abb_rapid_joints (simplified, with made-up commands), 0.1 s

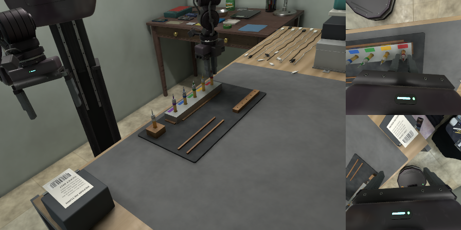R joints 10 -4 -24 112 2 -113 32, 460 -53 220, 16 7 -99, -16 -98 -10, 110. L joints 19 105 -71 114 -38 -5 119, 229 487 88, 0 0 -100, -33 94 0, 21. Torso joints 838. Base. Camera 1133 91 539, -82 20 -54, 31 94 -13
T_ROB_R: MoveAbsJ [9.9,-3.6,-24.0,112.5,2.2,-113.0,32.2], v10, fine, tool0;
T_ROB_R: g_MoveTo 110.0;
T_ROB_L: MoveAbsJ [19.4,105.5,-71.1,114.4,-37.6,-4.7,119.1], v10, fine, tool0;
T_ROB_L: g_MoveTo 20.9;
Set_torso [838.2];
Set_base [0.0,0.0,0.0];

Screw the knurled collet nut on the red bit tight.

T_ROB_L: MoveAbsJ [21.2,105.3,-72.3,114.2,-38.3,-4.7,140.3], v80, fine, tool0;
T_ROB_L: g_MoveTo 9.9;
